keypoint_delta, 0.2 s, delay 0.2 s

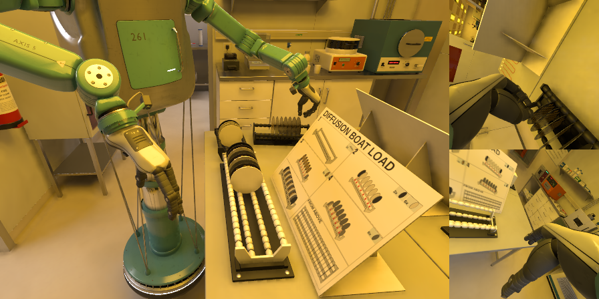R -127 305 356, 0 100 0, 75 0 -66, 96, tips 15 -12 123, 21 106 124, 4 106 125. L 336 369 958, -13 94 31, -99 -14 1, 7, tips 15 -36 124, 21 -57 125, 4 -58 125. Base. Camera 517, 0 50 87, 100 -1 0

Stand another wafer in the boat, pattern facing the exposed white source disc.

R500500500 L500507502506501500497499500t500501499i500500500m500500500 B500500500
